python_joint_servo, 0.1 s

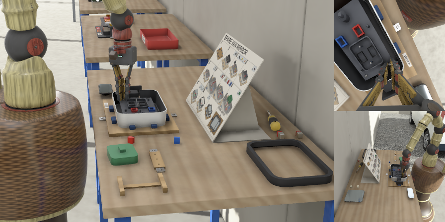R joints -9 -5 39 118 0 27 -32, 395 58 59, 0 0 -100, -66 75 0, 7. Torso joints 229. Base. Camera -467 -1617 658, 50 80 -33, 85 -53 1
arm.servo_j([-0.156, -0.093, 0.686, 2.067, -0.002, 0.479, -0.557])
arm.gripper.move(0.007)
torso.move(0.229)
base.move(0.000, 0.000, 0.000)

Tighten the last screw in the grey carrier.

arm.servo_j([-0.148, -0.091, 0.685, 2.064, -0.002, 0.484, -0.077])
arm.gripper.move(0.006)
